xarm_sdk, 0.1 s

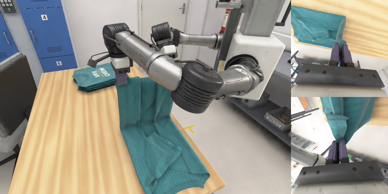R 339 257 289, -35 45 -82, 50 -65 -57, 5. L 507 390 291, -3 4 -100, 60 -79 -5, 8. Base. Camera 254 913 622, 23 -78 -58, -96 -29 0
right.set_servo_cartesian([338.7, 257.0, 288.9, -145.4, 0.2, 37.8])
right.set_gripper_position(47)
left.set_servo_cartesian([506.8, 390.0, 291.1, -176.9, 0.2, 37.3])
left.set_gripper_position(74)
base.move(0.0, 0.0, 0.0)

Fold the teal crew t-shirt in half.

right.set_servo_cartesian([345.9, 246.6, 288.9, -145.3, 0.2, 37.3])
right.set_gripper_position(0)
left.set_servo_cartesian([514.0, 379.7, 291.1, -176.9, 0.1, 37.3])
left.set_gripper_position(57)
base.move(-6.7, 7.8, 0.0)
